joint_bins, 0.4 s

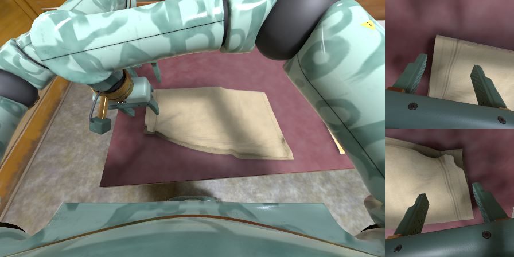R joints 116 -15 -93 87 124 -110 134, 418 144 98, 22 -6 -97, -5 100 -7, 65. L joints 91 32 -64 96 131 -136 -67, 555 155 95, 1 -5 -100, 5 -100 5, 65. Torso joints 195. Base. Head 0 62. Camera 197 0 408, 47 0 -88, 0 -100 0

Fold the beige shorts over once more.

116 127 119 128 112 136 126 151 111 128 132 131 109 135 120 152 128 128 128 128 128 128
